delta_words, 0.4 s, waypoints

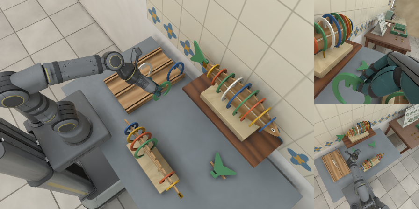R 0 781 448, 44 84 33, 60 0 -80, 2, tips 13 31 104, 17 46 106, 3 46 105. Base. Camera 1145, -1 90 43, 100 1 0

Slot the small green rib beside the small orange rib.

R left 4 up 12 near 168 tipaway 0 close 2t500506498i499495498m500498499 B500500500
